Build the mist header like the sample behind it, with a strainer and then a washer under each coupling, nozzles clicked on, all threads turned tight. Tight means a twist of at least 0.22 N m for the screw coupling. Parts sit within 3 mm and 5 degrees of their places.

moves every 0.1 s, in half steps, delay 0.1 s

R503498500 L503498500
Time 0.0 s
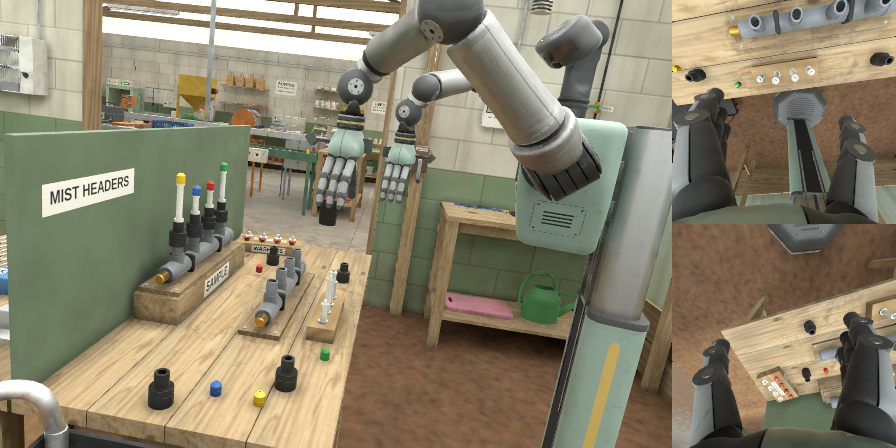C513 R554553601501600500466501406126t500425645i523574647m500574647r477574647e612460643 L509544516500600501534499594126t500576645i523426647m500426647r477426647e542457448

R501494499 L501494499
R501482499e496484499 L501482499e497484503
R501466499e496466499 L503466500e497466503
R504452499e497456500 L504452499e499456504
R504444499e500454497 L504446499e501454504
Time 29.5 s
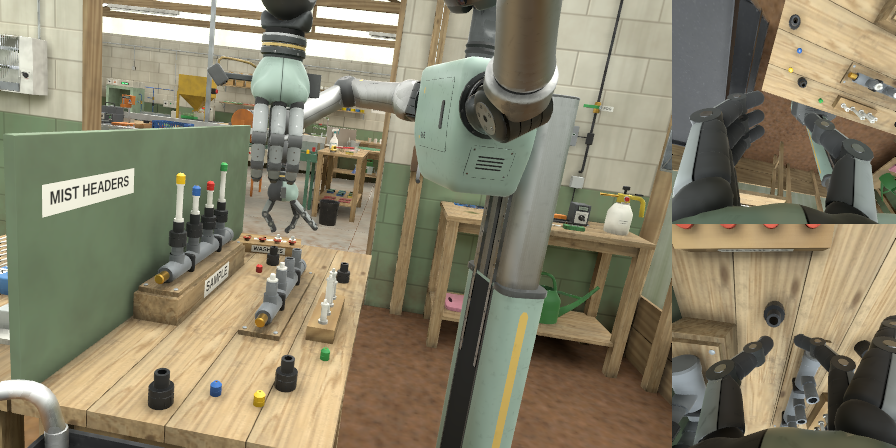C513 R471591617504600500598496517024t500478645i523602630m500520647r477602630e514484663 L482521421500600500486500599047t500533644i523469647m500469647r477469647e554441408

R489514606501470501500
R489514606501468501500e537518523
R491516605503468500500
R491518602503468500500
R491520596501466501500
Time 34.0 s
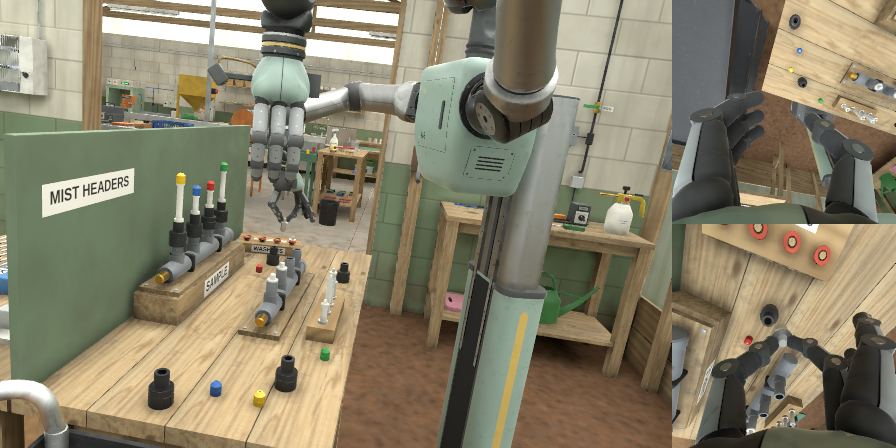C513 R475582611502600502590497543007t500485644i523581644m500510645r477581644e514484663 L482521421500600500486500599047t500533644i523469647m500469647r477469647e554441408

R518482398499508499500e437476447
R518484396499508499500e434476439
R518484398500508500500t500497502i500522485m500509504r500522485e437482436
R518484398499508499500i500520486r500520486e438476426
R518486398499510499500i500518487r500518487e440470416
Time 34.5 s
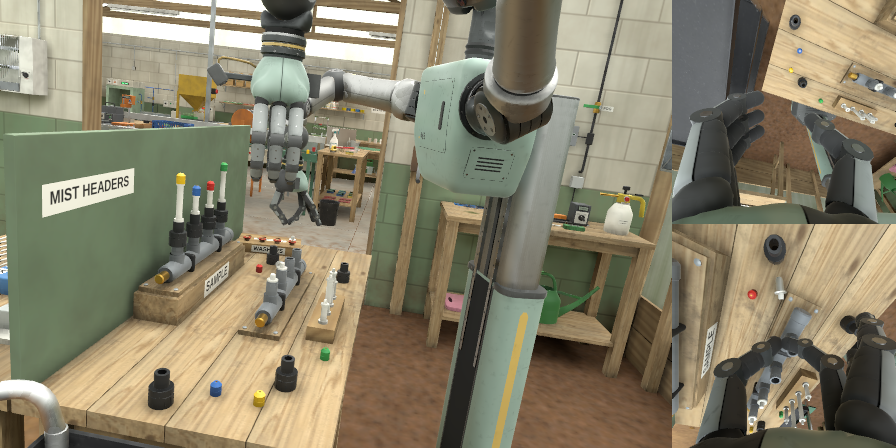C513 R479578583503600502593496536003t500488644i523595636m500508645r477595636e497478646 L482521421500600500486500599047t500533644i523469647m500469647r477469647e554441408

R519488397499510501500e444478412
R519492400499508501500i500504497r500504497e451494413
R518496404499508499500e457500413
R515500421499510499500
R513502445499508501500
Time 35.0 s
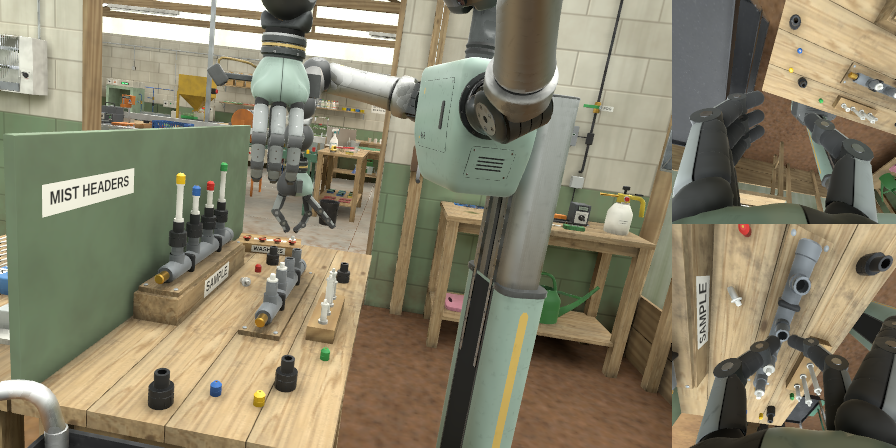C513 R484576557503600502596496527008t500487645i523603629m500512646r477603629e485475623 L482521420500600500486500599047t500533644i523469647m500469647r477469647e554441408

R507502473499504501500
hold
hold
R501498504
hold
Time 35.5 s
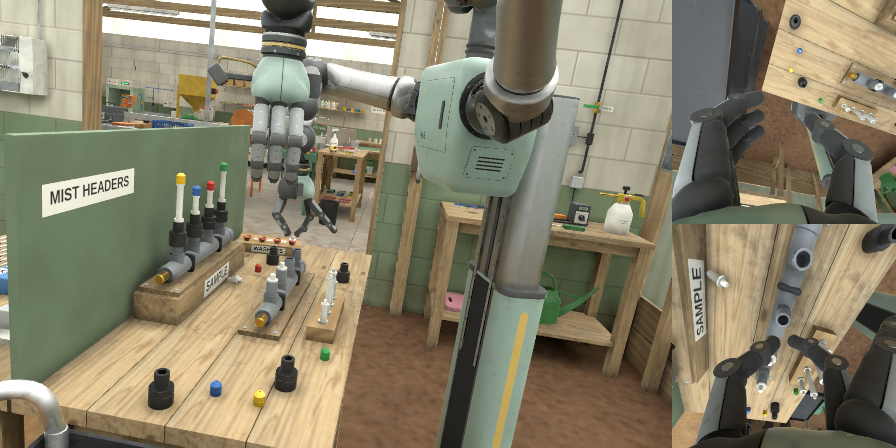C513 R484577554503600501597497525008t500487645i523603629m500512646r477603629e483476620 L482521421500600500486500599047t500533644i523469647m500469647r477469647e554441408

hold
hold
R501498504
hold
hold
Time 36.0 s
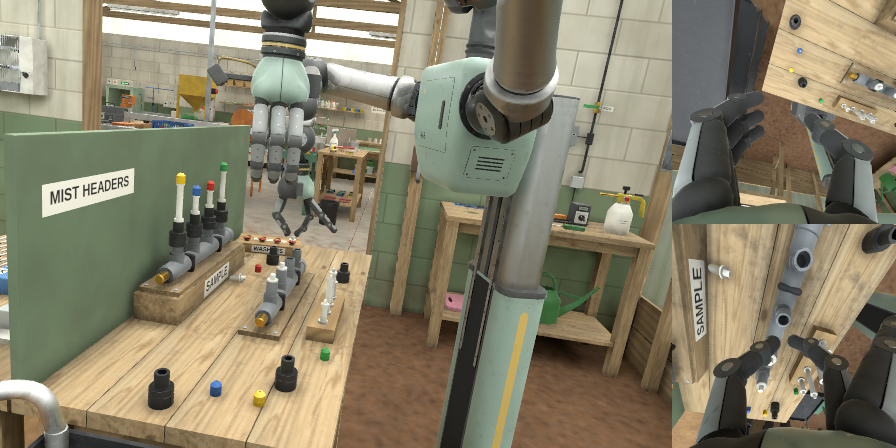C513 R484576554503600501597497525008t500487645i523603629m500512646r477603629e484476620 L482521421500600500486500599047t500533644i523469647m500469647r477469647e554441408

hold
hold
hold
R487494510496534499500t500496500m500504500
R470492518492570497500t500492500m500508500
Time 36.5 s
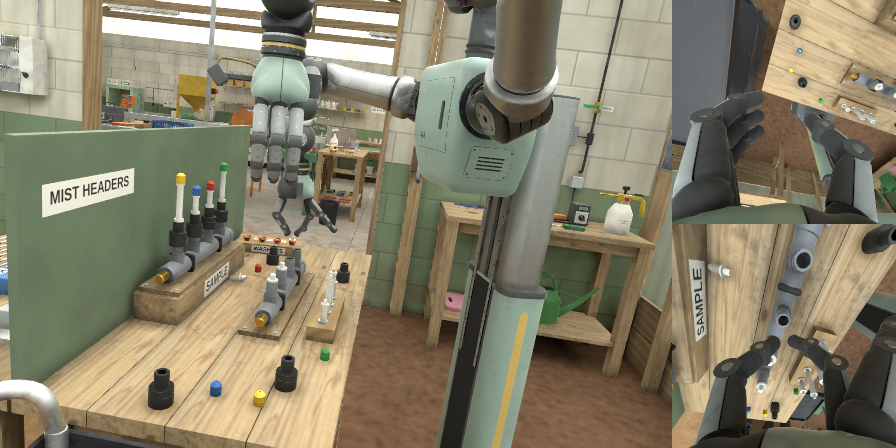C513 R483576554503600500599497516009t500486645i523603629m500513646r477603629e484476622 L482521420500600500486500599047t500533644i523469647m500469647r477469647e554441408

R453506526487584498500
R442522532487588501500e521528553
R437538533489588503500e518532544
R439546529490588504500e514542531
R442556529490590507500e512546527
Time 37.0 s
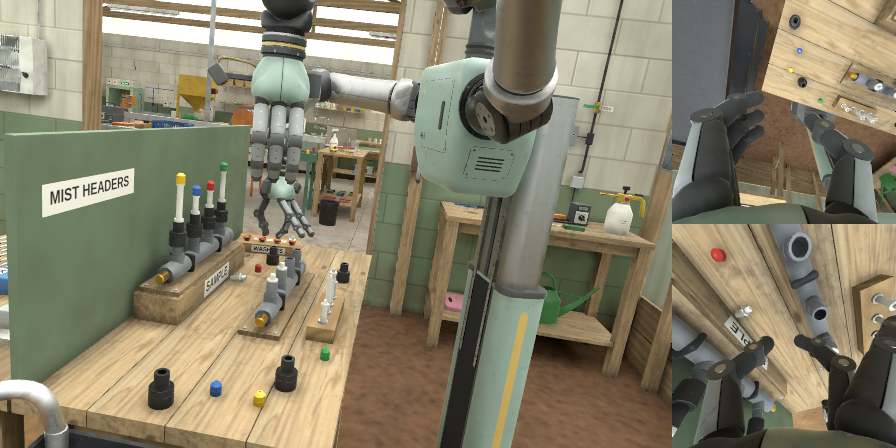C513 R467583561497599489578495438023t500479645i523603629m500520646r477603629e489485635 L482521421500600500486500599047t500533644i523469647m500469647r477469647e554441408

R447560526491588508500
R456568524493588510500
R464570518494584511500
R477560511496570510500
R489544506497548508500
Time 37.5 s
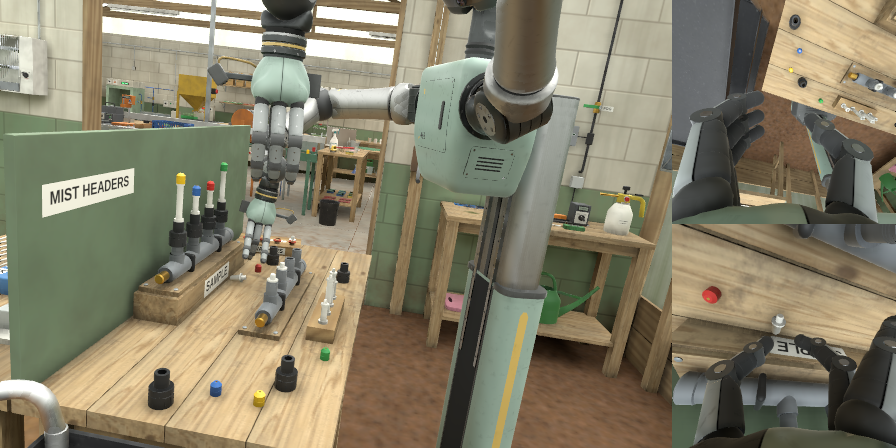C513 R455601566481598492513494401024t500479645i523603629m500520646r477603629e490498636 L482521421500600500486500599047t500533644i523469647m500469647r477469647e554441408

R496522501500526506500e494516486
Re494500491
R503498500
hold
hold
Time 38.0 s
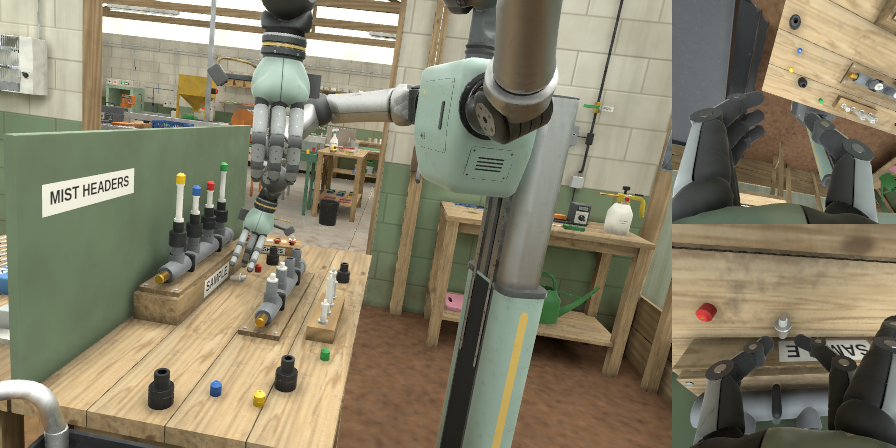C513 R455604566478597494502494400024t500479645i523603629m500520646r477603629e490500634 L482521421500600500486500599047t500533644i523469647m500469647r477469647e554441408

R501498501
R501510499
R501528496499498501500
R503540497
R503540500
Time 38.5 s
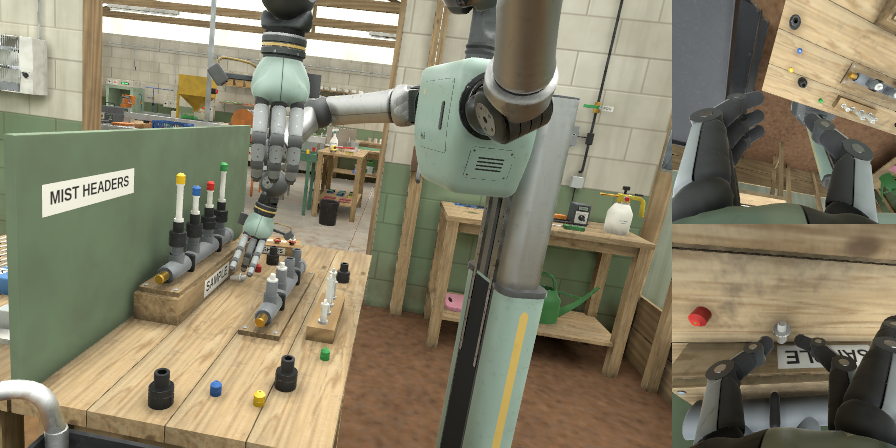C513 R455610566478597493503494400024t500479645i523603629m500520646r477603629e490503633 L482521421500600500486500599047t500533644i523469647m500469647r477469647e554441408

R501532501
R503522500
R501512501
hold
hold
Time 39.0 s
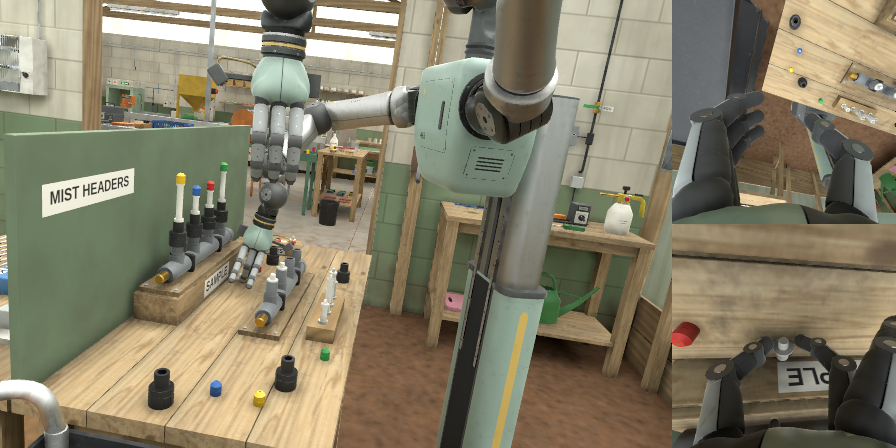C513 R455615566477597493503494400024t500479645i523603629m500520646r477603629e490506632 L482521421500600500486500599047t500533644i523469647m500469647r477469647e554441408

hold
Rt500503500m500497500
Rt500504500m500495500
hold
Rt500504500m500495500
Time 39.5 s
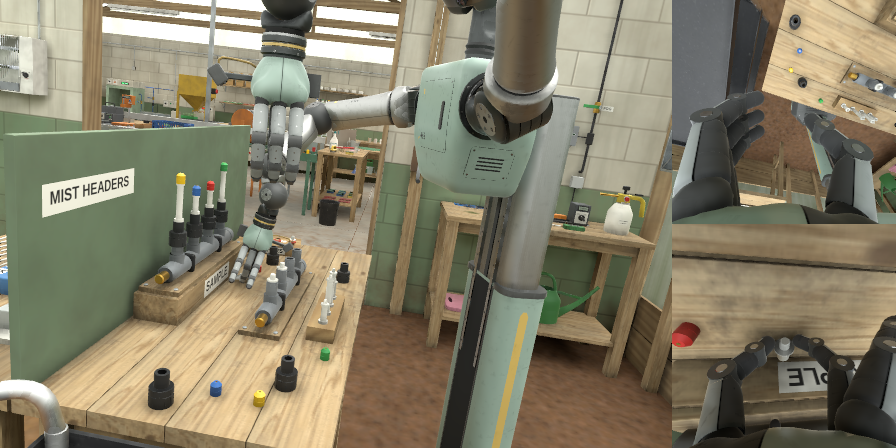C513 R455615566477597493503494400017t500481645i523603629m500516646r477603629e490506632 L482521421500600500486500599047t500533644i523469647m500469647r477469647e554441408

Rt500504500m500496500
Rt500499500m500499500
Rt500504499i500499501m500493498r500499501
Rt500501500i500499500m500499500r500500499
Rt500501500m500498500
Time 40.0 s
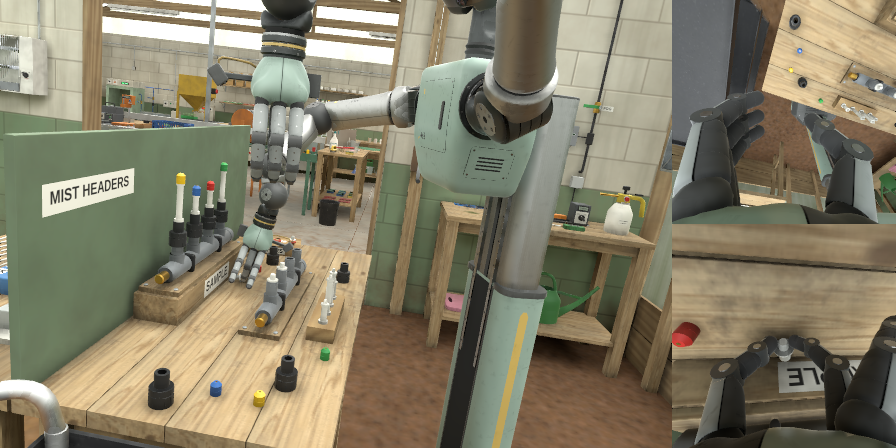C513 R455615566477597493503494400010t500484644i523602630m500512646r477602630e490506632 L482521421500600500486500599047t500533644i523469647m500469647r477469647e554441408

Rt500505498i500499501m500493497r500499501
Rt500509496i500498502m500485493r500497503
Rt500510496i500495504m500484493r500495504
R503494500t500510496i500493505m500485493r500493506
R503488500i500493505r500493505
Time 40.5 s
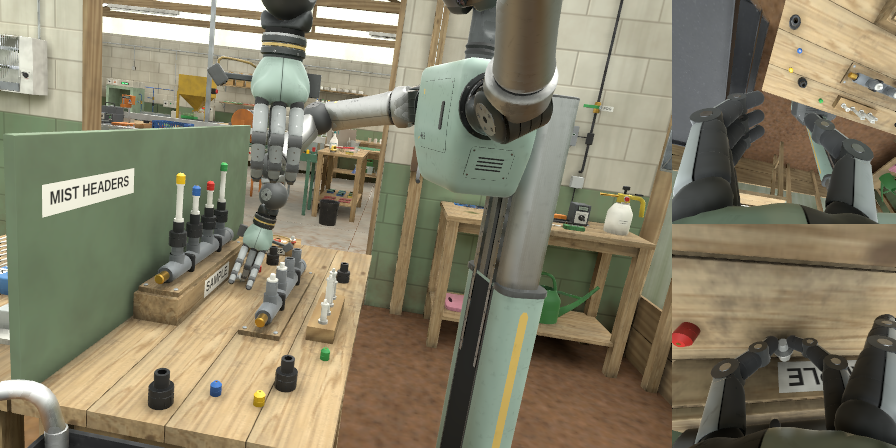C513 R455615566477597493503494400007t500485644i523595636m500510645r477596635e490506632 L482521421500600500486500599047t500533644i523469647m500469647r477469647e554441408

R501482501i500494504r500494504
R501480501i500493504
R500480500
R501480501i500494504r500502498e496484499
R501480501i500494503
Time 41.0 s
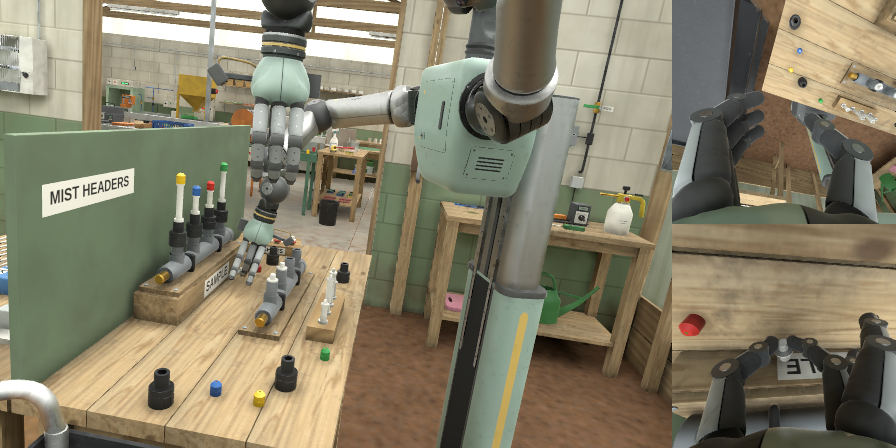C513 R455610566477597493503494400007t500485644i523586641m500510645r477585643e490503633 L482521421500600500486500599047t500533644i523469647m500469647r477469647e554441408

R501480501
R501484501
Ri500497501
hold
hold
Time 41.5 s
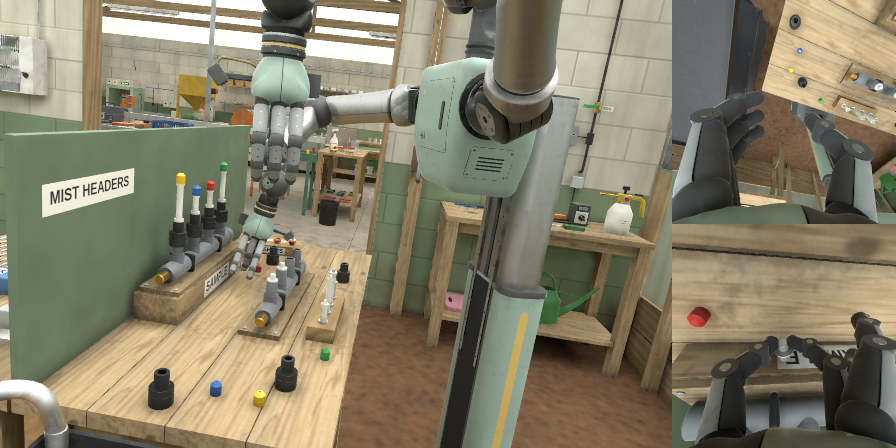C513 R455607566477597493503494400007t500485644i523579644m500510645r477584643e490501633 L482521421500600500486500599047t500533644i523469647m500469647r477469647e554441408

R503498500
R503494500499502496500
R504474501499518482500
R508452506497536463500
R520434509492552449500
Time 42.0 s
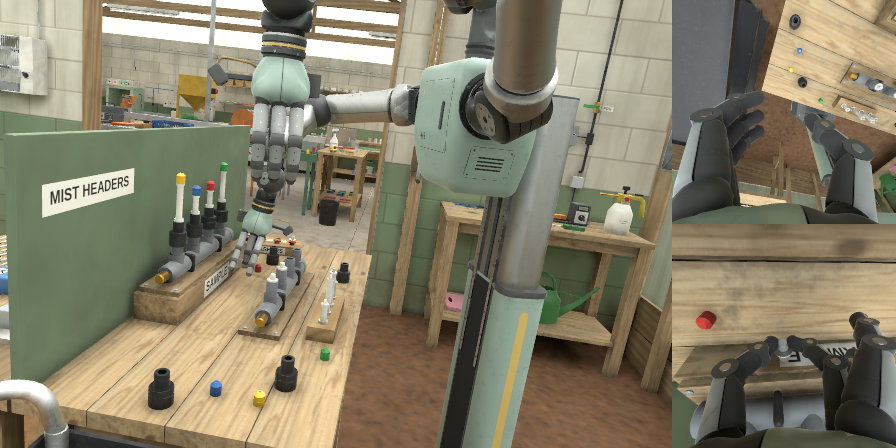C513 R456602566490599494489493401007t500485644i523579645m500510645r477584643e488499632 L482521421500600500486500599047t500533644i523469647m500469647r477469647e554441408

R534426514484562440500e501474510
R545428523476566439500e515472535
R555430527469568440500e538486564
R565440532462566445500e567508591
R569446533454566450500e591530610
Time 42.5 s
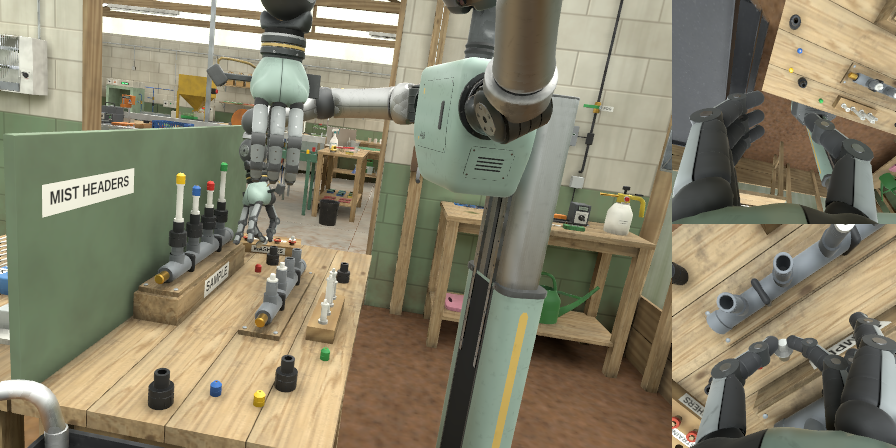C513 R469584571531588464431495427007t500485644i523579645m500510645r477584643e497495646 L481521421500600500486500599047t500533644i523469647m500469647r477469647e554441408

R572458536448566456500
R570466535445566464500
R562480529445562473500
R552492525446556480500
R531498514466536488500
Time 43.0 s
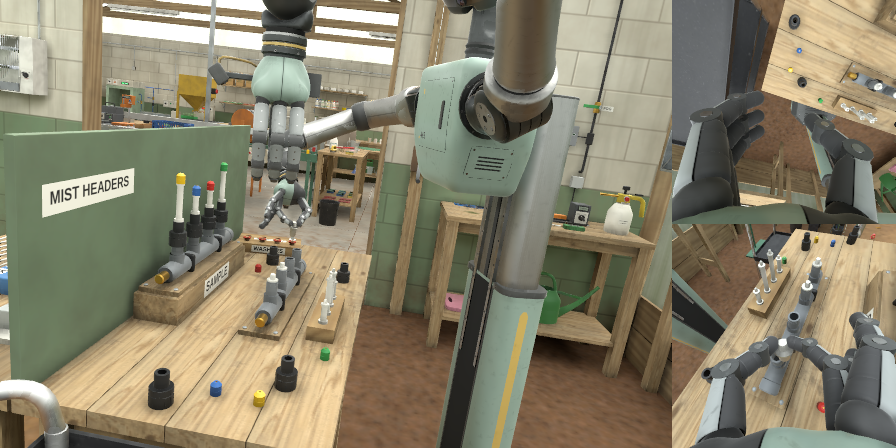C513 R485576577518548414402499479007t500485644i523579645m500510645r477584643e532500673 L482520421500600500486500599047t500533644i523469647m500469647r477469647e554441408

hold
hold
hold
R503500500499500501500
hold
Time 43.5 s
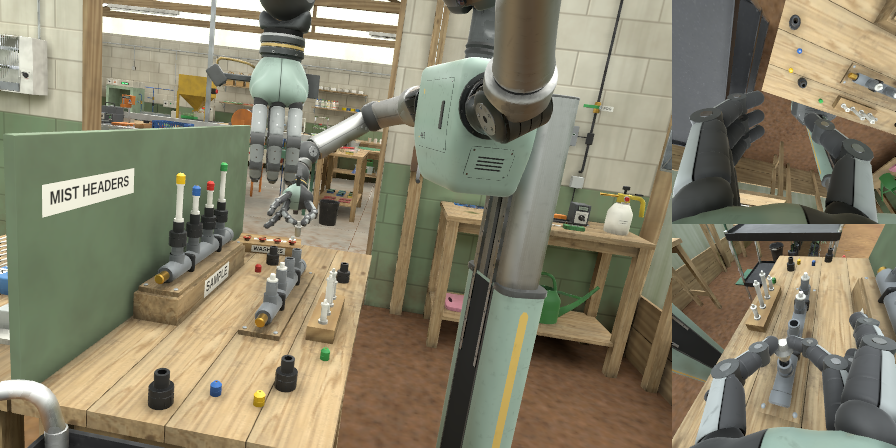C513 R486576578513543411401500485007t500485644i523579645m500510645r477584643e536500674 L481521421500600500486500599047t500533644i523469647m500469647r477469647e554441408

R507504499
R507516493
R506522489499500499500
R504520493
R503516497
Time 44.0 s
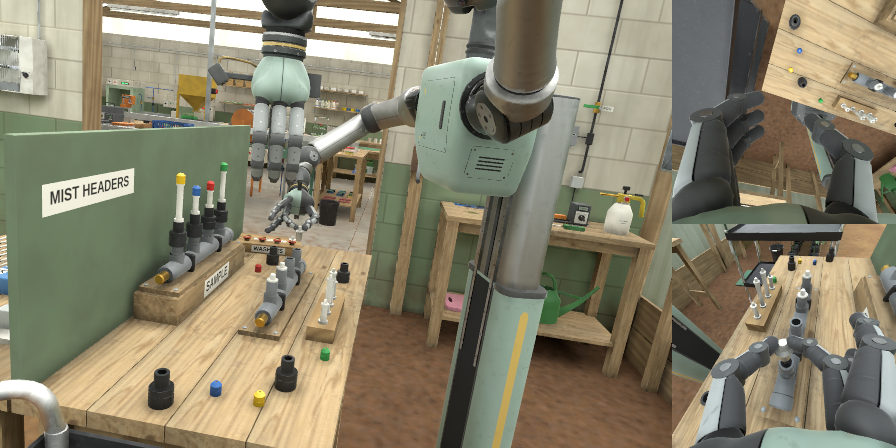C513 R487580576514542410401500485007t500485644i523579645m500510645r477584643e534502673 L481521421500600500486500599047t500533644i523469647m500469647r477469647e554441408

R503512500
R503508500
hold
hold
hold
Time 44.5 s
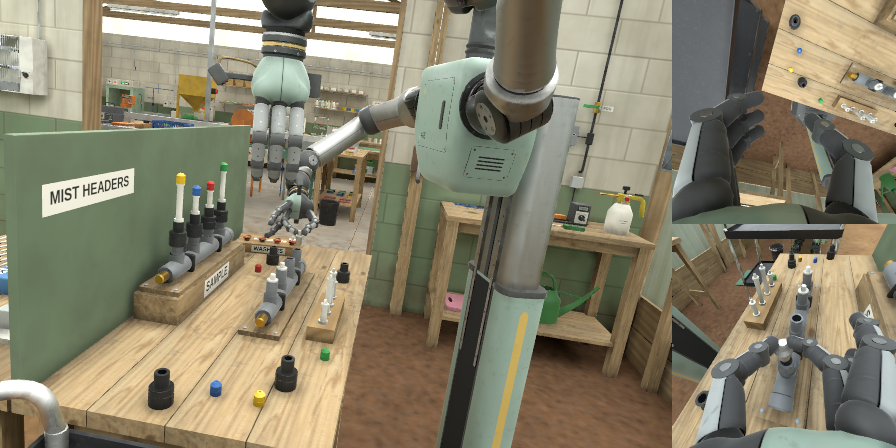C513 R487582576514542410401500485007t500485644i523579645m500510645r477584643e534503673 L482521421500600500486500599047t500533644i523469647m500469647r477469647e554441408

hold
hold
hold
R501500499
hold
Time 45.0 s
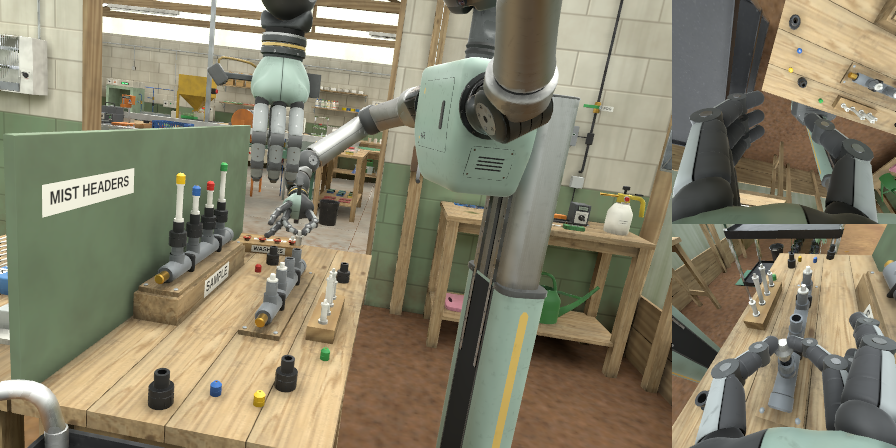C513 R487582576513542410401500485007t500485644i523579645m500510645r477584643e534503673 L482521421500600500486500599047t500533644i523469647m500469647r477469647e554441408

hold
R503498500
hold
R501504501
R501510501
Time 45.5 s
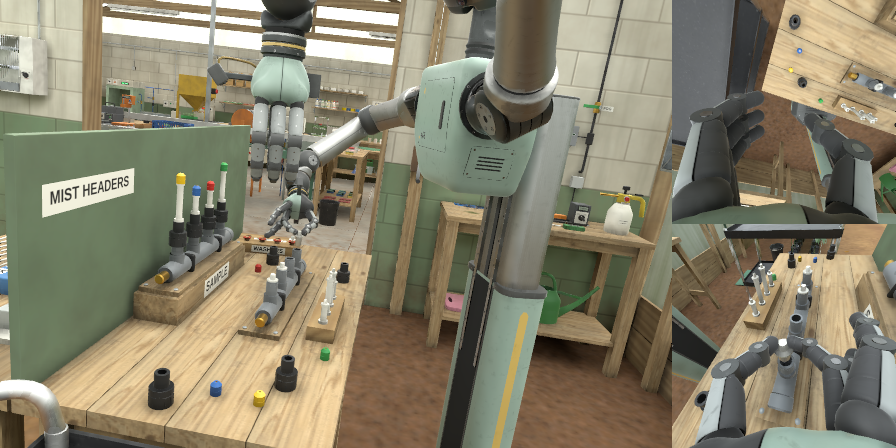C513 R487582576513542410401500485007t500485644i523579645m500510645r477584643e533503673 L482521421500600500486500599047t500533644i523469647m500469647r477469647e554441408

R501514501
R503514500
R501514499
R500512500
R501512501
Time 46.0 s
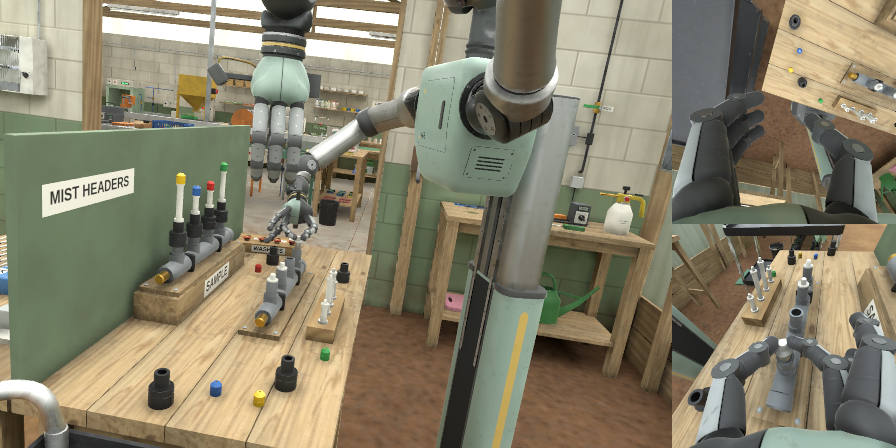C513 R487586576514542410401500485007t500485644i523579645m500510645r477584643e532505672 L482521421500600500486500599047t500533644i523469647m500469647r477469647e554441408

R503512500
R503512500
R501512499
R501512499
R503512500
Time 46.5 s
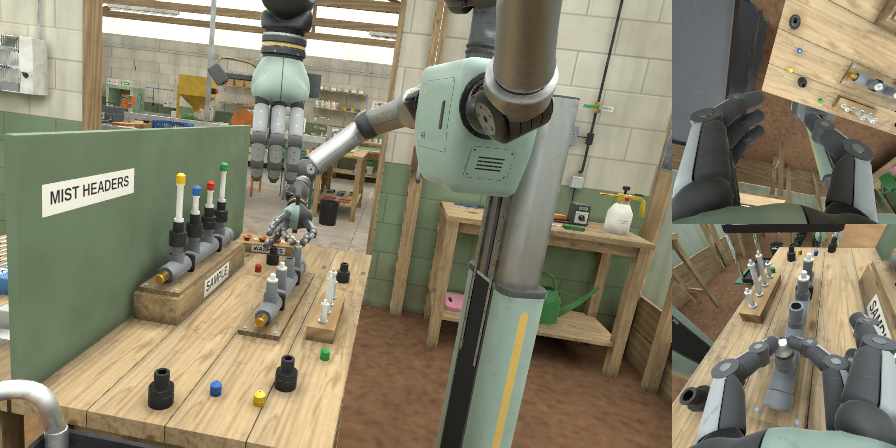C513 R487590576514542410401500485007t500485644i523579645m500510645r477584643e531507671 L482521421500600500486500599047t500533644i523469647m500469647r477469647e554441408

hold
hold
hold
Rt500506498m500492497r500503498
R501498501500498500500t500501500m500499500r500501500
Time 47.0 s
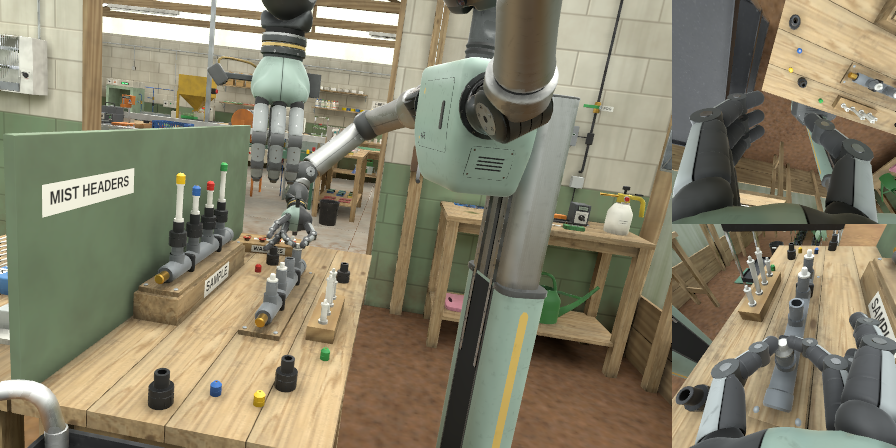C513 R487591576513542410401500485007t500485644i523579645m500510645r477584643e531507670 L482521421500600500486500599047t500533644i523469647m500469647r477469647e554441408

R501500501500496500500t500499500m500501500
R501500499500496500500
R501498499500496500500t500499499m500500499
Rt500499500m500501500r500499501
R503498500501498501500t500495500i500504498m500506500r500503498
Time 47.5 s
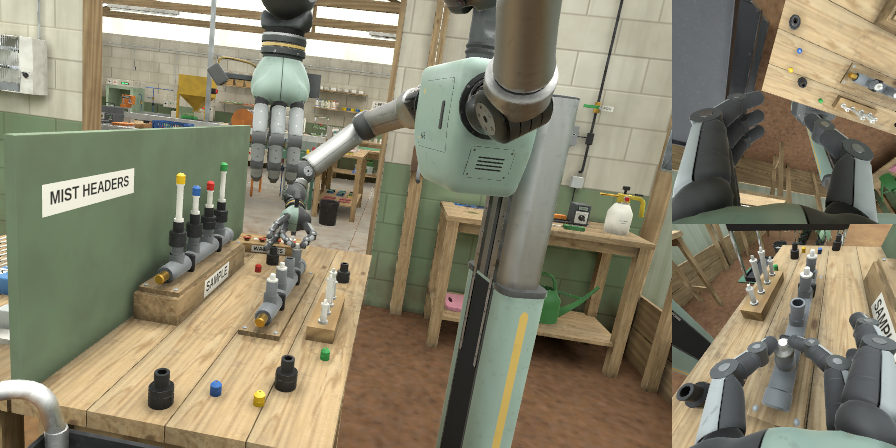C513 R487591576516542411402500482011t500483644i523579645m500512646r477584643e529508670 L482521421500600500486500599047t500533644i523469647m500469647r477469647e554441408

R503498500501496501500t500492500i500513493m500509500r500510493
R500496503t500493501i500517490m500508501r500514490
R500494508t500496501i500516490r500512491
R500492517i500512491
R498488524i500507494
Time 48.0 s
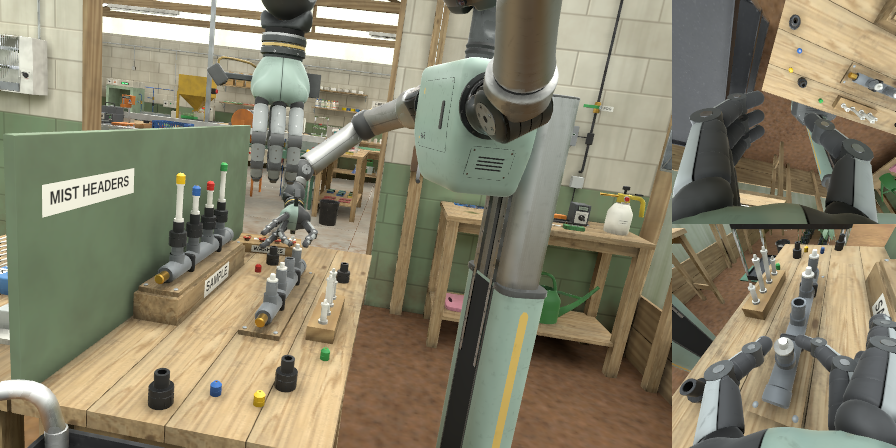C513 R487590578518543411402500480027t500477645i523599633m500521647r477593637e529507670 L482521421500600500486500599047t500533644i523469647m500469647r477469647e554441408

R497484528i500504497r500510491
R498482527500498500500i500504496r500511491
R498474521507488501500i500504496
R497468517516472504500e463480486
R494476534525452512500r500502498e431474467
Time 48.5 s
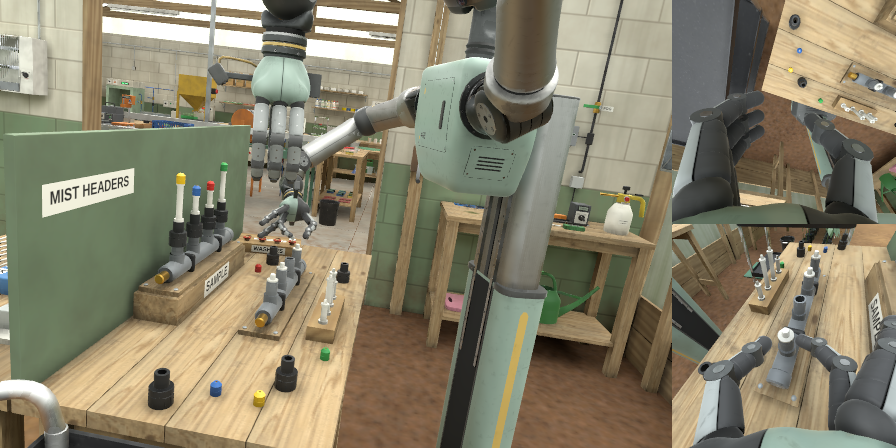C513 R486585585525548416404500471027t500476645i523602629m500521647r477602630e528503670 L482521421500600500486500599047t500533644i523469647m500469647r477469647e554441408

R491486556534438517500
R489494575537430523500
R491500590537422529500e411454441
R493506602534420534500e431434453
R493510607529420538500e459424467
